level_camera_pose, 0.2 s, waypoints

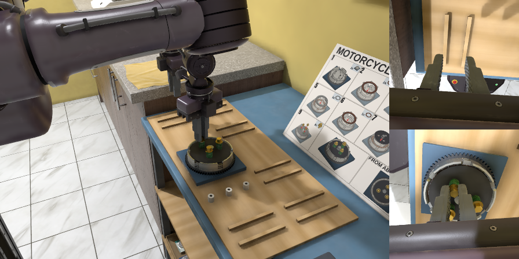R -1 488 713, 0 100 0, 79 0 61, 11. L -79 458 924, 0 100 0, 40 0 -92, 30. Base. Camera 580, -2 55 83, 100 4 0
R500622428500600500579500561011 L480615481500600500540500408030 B500500500

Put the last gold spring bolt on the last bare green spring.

R500622429500600501599500516000
